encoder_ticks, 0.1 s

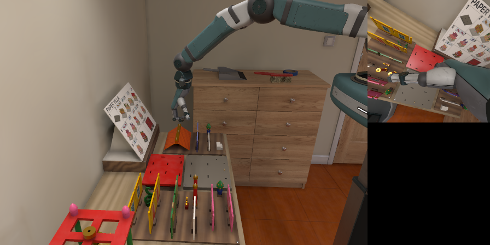R joints 33 71 59 50 -10, 563 -314 293, -56 23 -80, 74 -31 -60, 44, tips 89 5 102, 22 63 94, 5 66 99. Torso joints 935. Base. Camera 565 695 745, 2 -91 -42, -100 -2 -1
2422,2855,2719,2618,1930,44,89,5,102,22,63,94,5,66,99,935,0,0,2048

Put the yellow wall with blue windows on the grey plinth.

2419,2864,2704,2626,1933,59,77,-11,107,22,63,95,5,66,99,935,13,0,2070
